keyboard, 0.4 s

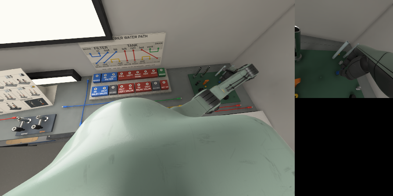R 627 679 475, 1 100 0, 59 0 81, 0, tips 19 46 149, 22 67 150, 8 52 83, -13 49 74. Base. Camera 1641, 0 91 41, 100 0 0

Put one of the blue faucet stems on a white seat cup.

> a1 r9 middle 0 1 -1 ring 0 1 -2
